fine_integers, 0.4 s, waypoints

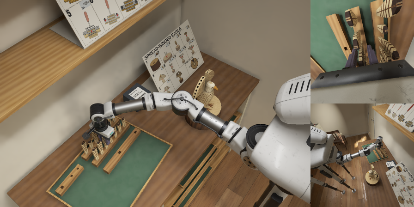R 867 247 949, 0 0 -100, 99 10 0, 28. Base. Camera 176 717 2209, 39 -49 -78, -79 -61 -1
86693,24731,94902,21017,23332,8,2836,0,0,0

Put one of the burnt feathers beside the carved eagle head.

86699,24733,94940,20971,23375,11,36,6,19,1
